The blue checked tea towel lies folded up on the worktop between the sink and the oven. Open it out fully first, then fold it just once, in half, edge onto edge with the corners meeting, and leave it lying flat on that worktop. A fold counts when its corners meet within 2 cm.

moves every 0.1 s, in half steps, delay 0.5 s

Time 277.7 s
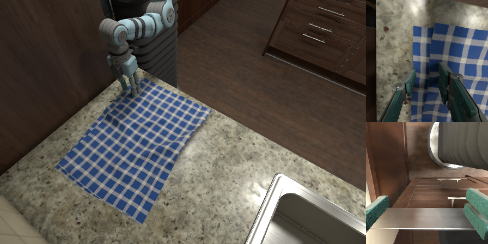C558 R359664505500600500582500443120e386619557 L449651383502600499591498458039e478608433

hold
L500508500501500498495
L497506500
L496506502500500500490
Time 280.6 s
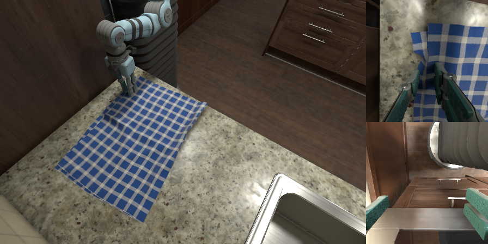C558 R359664505500600500582500443120e386619557 L447652383502600499591497458030e476608434

L507504497
hold
hold
hold
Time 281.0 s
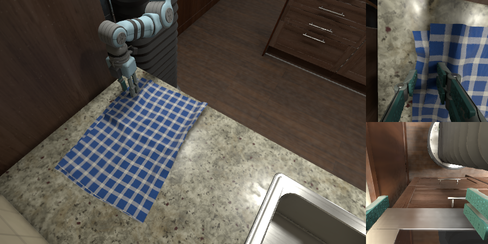C558 R359664505500600500582500443120e386619557 L448652383502600500591498458039e477608434

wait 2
L501498498
L501494498
L501486498
L502478497499500502500
L505464486489500509500
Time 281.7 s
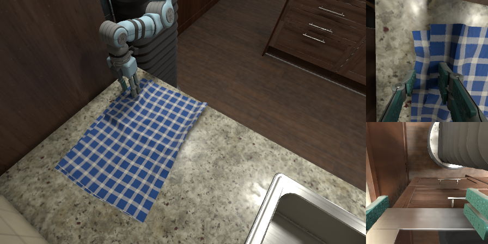C558 R359664505500600500582500443120e386619557 L449652383502600499591498458039e477608434

L510454475481500516540
L531460459480500518540
L552474439482500515540
L562486429487500508540
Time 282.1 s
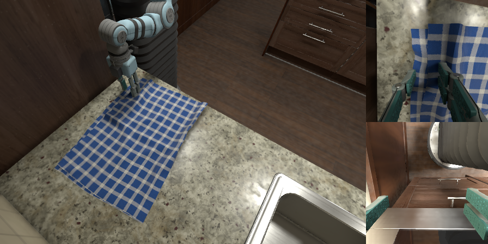C558 R359664505500600500582500443120e386619557 L449649382501600499591498458039e478608433

L563496427492500501523
L559504429492498494500
L556512434491498491500
L550520442490498493500
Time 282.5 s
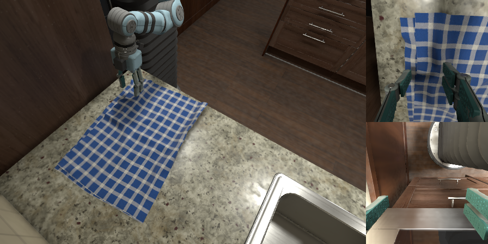C558 R359664505500600500582500443120e386619557 L455641374490598485591503458073e491605430

L547528447489498495500
L546536452488498499500
L543538457491500503500
L527534472493500503500
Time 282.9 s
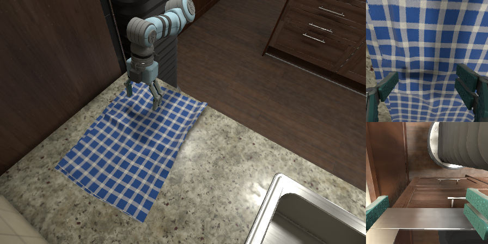C558 R359664505500600500582500443120e386619557 L467642359492598481591499458096e495598424

L510526490
L500520500
L499514502
L499508502
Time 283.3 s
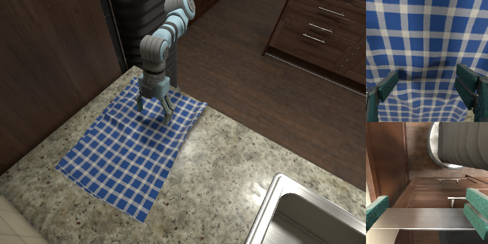C558 R359664505500600500582500443120e386619557 L477649349492597476591497458096e495594421

L500510500
L500510500500500500497
L500510500500500500508
hold
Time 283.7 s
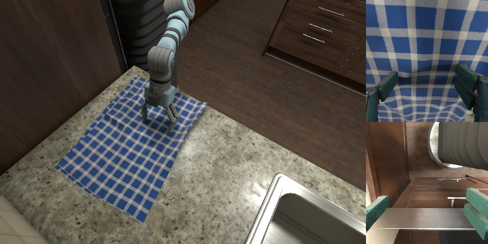C558 R359664505500600500582500443120e386619557 L478653347492596474591497459097e495595421

hold
hold
hold
L507510493499502502500
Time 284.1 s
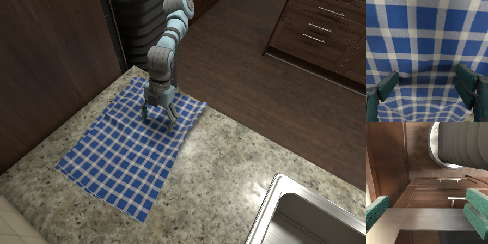C558 R359664505500600500582500443120e386619557 L478653348492596473591497459096e495595421

L512510486499504502500
L514510483497504500500
L515510481496504499500
L517508480496504499500
L517508480496504499500
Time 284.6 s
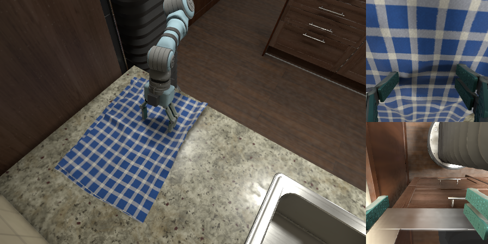C558 R359664505500600500582500443120e386619557 L478653347492596473591497459097e495595421

L515510481496504499500
L514510483496504499500
L515508481496504499500
L517508483496502499500
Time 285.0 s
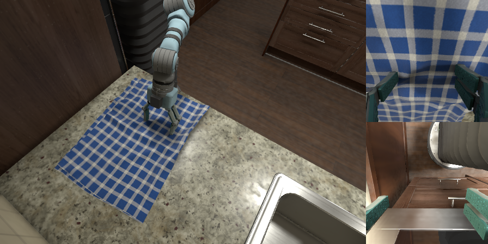C558 R359664505500600500582500443120e386619557 L480653345489595472590497456096e495592419

L511510488
hold
hold
hold
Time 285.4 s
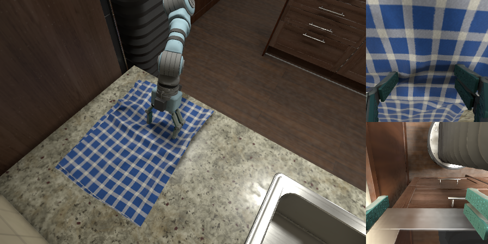C558 R359664505500600500582500443120e386619557 L483653341487594470588497453096e494589417

hold
hold
hold
L504508498500506497500
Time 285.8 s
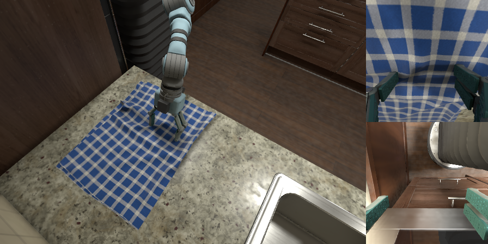C558 R359664505500600500582500443120e386619557 L484653340486594469588497453096e494588416

L506508499500510497500
L506508502498510499500
L505508503498512499500
L504508505500512497500
L504508505501510498500
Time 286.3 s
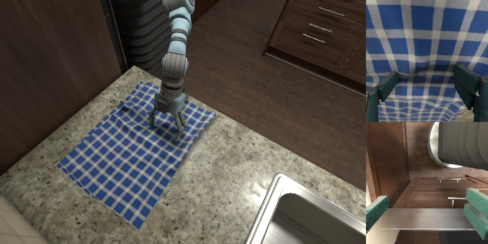C558 R359664505500600500582500443120e386619557 L484653340486594469587497451096e494588416

L505510503501508498500
hold
hold
L502508501
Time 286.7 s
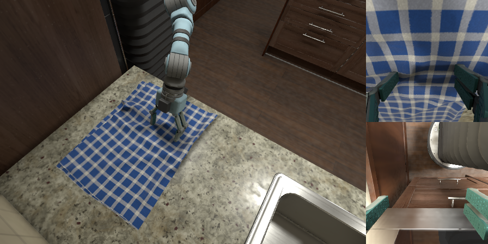C558 R359664505500600500582500443120e386619557 L485653340483594469583496445096e496589417

hold
hold
L503508502501504498500
L504508505501508498500
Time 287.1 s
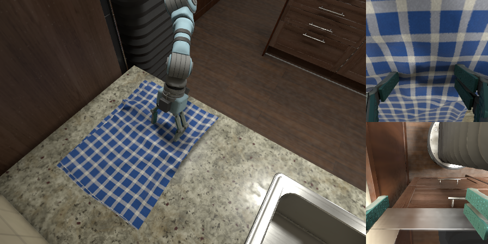C558 R359664505500600500582500443120e386619557 L485653341483594470581497442096e496588417

L504508505500508500500
L504508505498508499500
L503508502501506498500
hold
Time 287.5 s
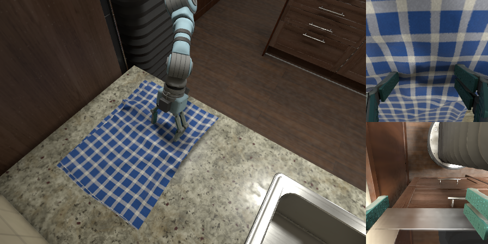C558 R359664505500600500582500443120e386619557 L485653341482594470581497442096e496588417

L502508501
hold
hold
L502504501498502499500
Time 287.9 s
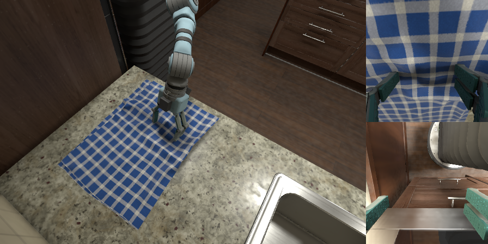C558 R359664505500600500582500443120e386619557 L485653341481594471578496438096e497588417

L502496501
L503482502
L501466508499500502490
L498466528498498503460
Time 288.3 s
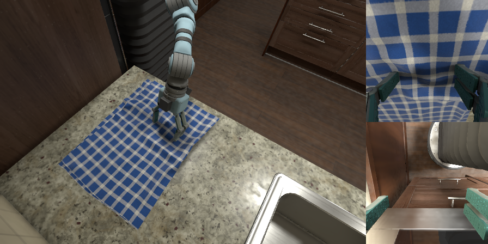C558 R359664505500600500582500443120e386619557 L485653341481594471578496437096e497588417

L494474544497498505500
L494486537497500505500
L497496518
L499500502502502501460
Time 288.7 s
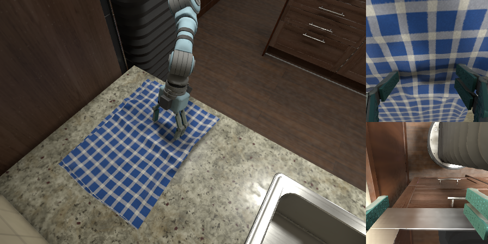C558 R359664505500600500582500443120e386619557 L486649342481594470578496437094e501590419

L498502499502500501460
L498500499502500501466
hold
hold
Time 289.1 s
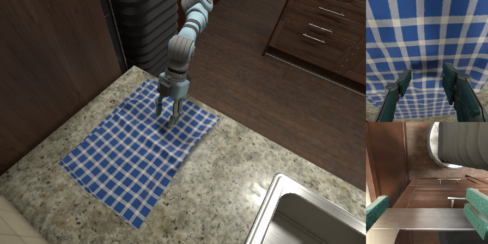C558 R359664505500600500582500443120e386619557 L485645349480592467578495438056e510592426

L493486534499498502500
L484476569497496505500
L475474592
L468480602501498506500
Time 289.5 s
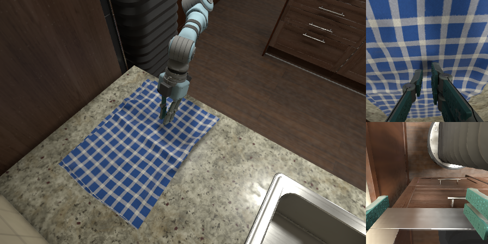C558 R359664505500600500582500443120e386619557 L485646348479593468578496438014e510592425

L462490607504498505500
L457502607505498506500
L457510604507498507500
L459516601507498507500
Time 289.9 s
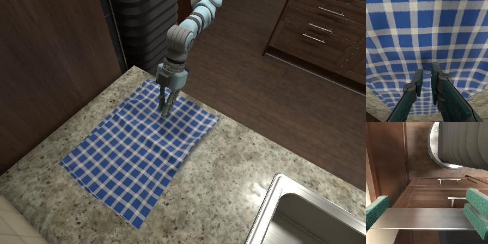C558 R359664505500600500582500443120e386619557 L481641362479591465580496440014e522591433

L468528580507500507500
L478536560509500509500
L489526534
hold
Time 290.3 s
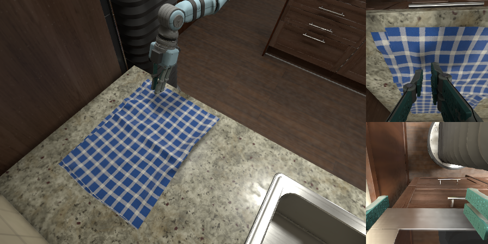C558 R359664505500600500582500443120e386619557 L474641382477591465582499442014e532586441

hold
hold
L499508502501502498500
L501514506
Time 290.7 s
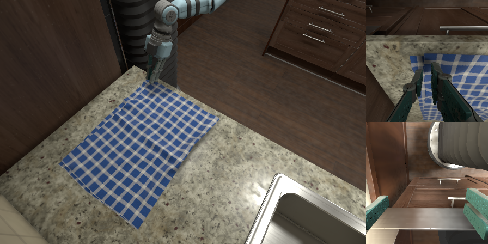C558 R359664505500600500582500443120e386619557 L469647395473591469582505443014e533592448

L502514504502502501500
L502510501
L500506500500500500500
L500504500
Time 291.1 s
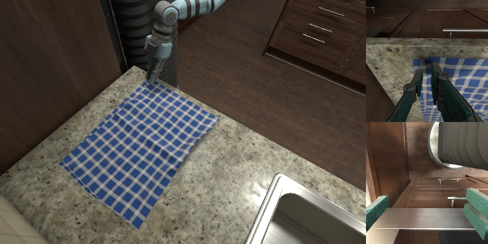C558 R359664505500600500582500443120e386619557 L469648395473591470582505442014e532592449

L500504500
hold
hold
hold
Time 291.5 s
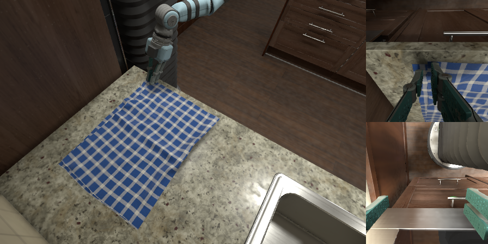C558 R359664505500600500582500443120e386619557 L469650396472591470581506442014e532594450

hold
L497502500
L495502504
L491502506
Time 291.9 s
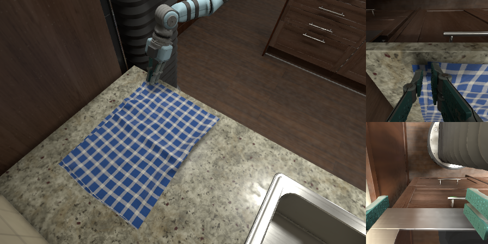C558 R359664505500600500582500443120e386619557 L469650396473591470581505442014e532594450

L490502508
L488502506
L488502506
hold
L496502502
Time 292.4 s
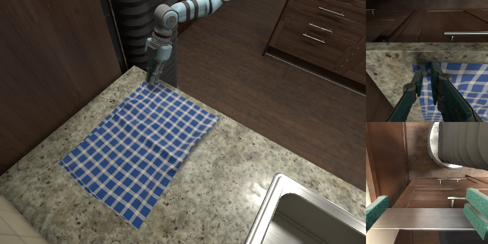C558 R359664505500600500582500443120e386619557 L468650396473591470581505442014e531595451

hold
hold
hold
hold
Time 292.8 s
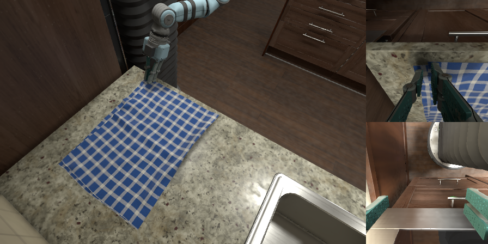C558 R359664505500600500582500443120e386619557 L466650397473591470581505442014e529598452

hold
hold
L500498500
L500492500500500500521
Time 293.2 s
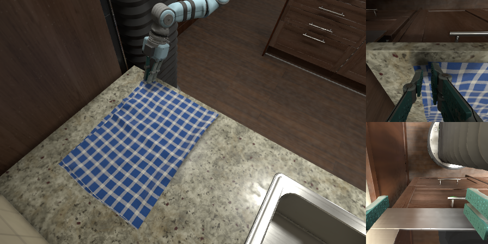C558 R359664505500600500582500443120e386619557 L466650398473591470581505442014e529598452

L500482497
L499474494503500500500
L501478481509498494500
L501486467516496484500
L500492458521494480500
L498494457521494480500
L496502456521492480500
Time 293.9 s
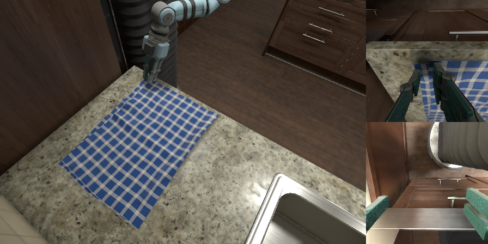C558 R359664505500600500582500443120e386619557 L466648397473592470581505442035e530595449

L495510455521492480500
L495520458521492480500
L495524462517494483500
L496516478508496489500
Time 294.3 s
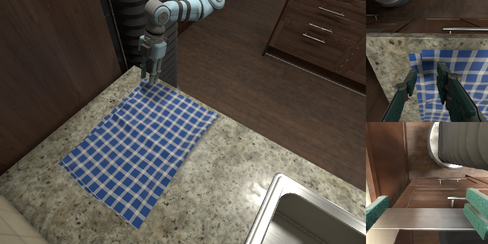C558 R359664505500600500582500443120e386619557 L466645390483597481583504445035e516602441

hold
hold
L500500503498500499500
hold
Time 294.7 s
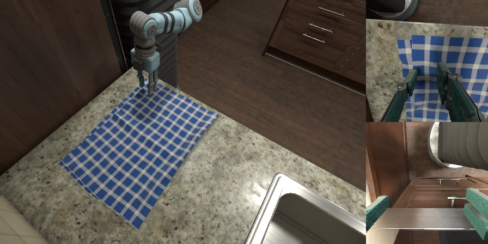C558 R359664505500600500582500443120e386619557 L465648381497600497587502450035e496604431

L498502499
L500512497
L501520498
L503516500
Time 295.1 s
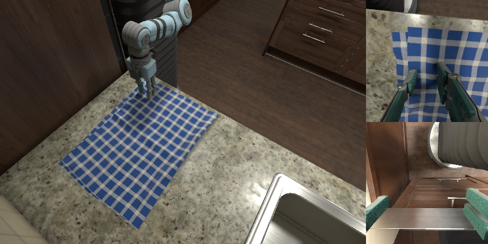C558 R359664505500600500582500443120e386619557 L465649379500600499587500451035e493605431

L502508501
L502508501
L502508501501500498500
hold
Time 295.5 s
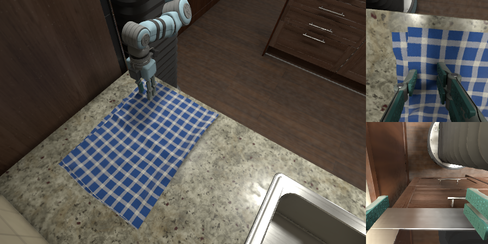C558 R359664505500600500582500443120e386619557 L465651379500600500587499451035e493605431

hold
hold
L503506500500500500500
hold
